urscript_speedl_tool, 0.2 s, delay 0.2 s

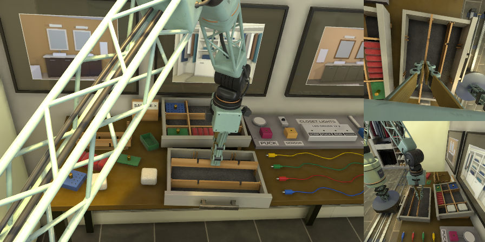R 180 790 878, -1 100 0, 3 0 -100, 4. Camera 1633, 4 58 81, 100 -7 0

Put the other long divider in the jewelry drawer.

speedl(in_tool([-0.003, -0.003, 0.043, 0.00, 0.00, 0.00]), a=5)
rq_move(255)
